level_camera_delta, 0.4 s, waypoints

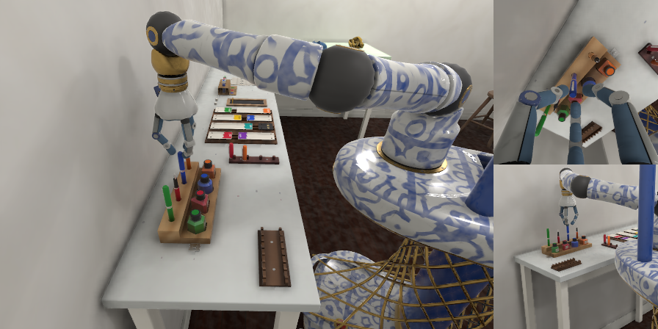R -152 331 548, -2 100 1, 99 2 13, 26, tips 0 -21 147, 18 10 146, -18 10 146. Base. Camera 471, 1 56 83, 100 -2 0

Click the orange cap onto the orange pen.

R607499610501454498501i499500499m500500499 B500500500
